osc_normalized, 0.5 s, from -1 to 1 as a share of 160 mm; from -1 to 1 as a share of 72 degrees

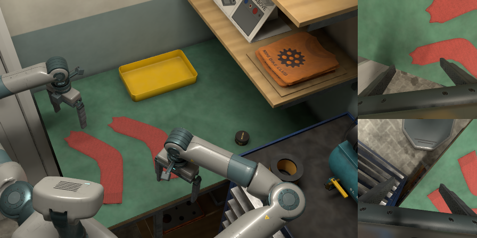R 439 -52 173, 0 0 -100, 0 100 0, 128. L 475 476 132, 0 0 -100, 0 -100 0, 128. Base. Camera -177 -436 1449, 53 33 -78, 57 -82 3

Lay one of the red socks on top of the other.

[-0.019, 0.040, -0.011, -0.001, 0.001, -0.062, -0.92, -0.003, -0.007, -0.007, -0.001, -0.001, -0.035, -0.92, -0.003, -0.004, 0.019]
